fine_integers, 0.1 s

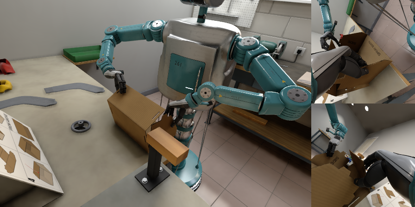R 427 -160 183, 29 65 -70, 26 65 72, 44, tips 15 17 124, 21 76 126, 4 76 125. L 363 94 100, 38 -1 -92, 8 100 3, 0, tips 14 -39 124, 21 -50 125, 4 -52 124. Base. Camera 942 394 588, -71 -48 -52, -61 79 9
42691,-16012,18254,5372,26955,11308,4392,1529,1687,12420,2073,7567,12586,407,7591,12510,36287,9438,10023,1209,27480,125,0,1402,-3884,12394,2138,-4992,12499,366,-5177,12375,0,0,0

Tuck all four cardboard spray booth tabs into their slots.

42575,-15846,18152,5358,26983,11305,4330,1541,1694,12419,2088,7559,12509,410,7529,12509,36260,9506,9112,1267,27602,314,48,1862,-6682,11067,1879,-3100,11536,465,-4575,12036,-3,2,0
